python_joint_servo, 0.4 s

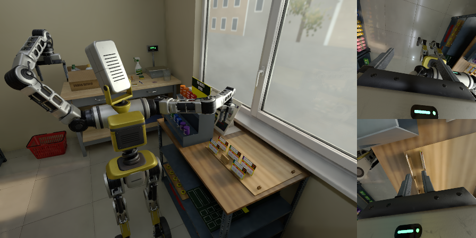R joints 79 138 -85 79 -77 96 -58, -21 -661 234, 0 15 -99, -1 -99 -15, 27. L joints 8 146 26 86 -29 115 -159, 271 298 584, 0 0 -100, 0 -100 0, 110. Torso joints 467. Base. Camera -947 116 874, 80 -37 -48, -43 -91 0
right.servo_j([1.377, 2.412, -1.484, 1.387, -1.343, 1.679, -1.006])
right.gripper.move(0.027)
left.servo_j([0.141, 2.552, 0.458, 1.496, -0.498, 2.015, -2.773])
left.gripper.move(0.110)
torso.move(0.467)
base.move(0.000, 0.000, 0.000)

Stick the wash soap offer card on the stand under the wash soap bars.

right.servo_j([1.553, 2.273, -1.781, 1.084, -1.367, 1.613, -1.207])
left.servo_j([0.143, 2.549, 0.455, 1.500, -0.500, 2.013, -2.774])
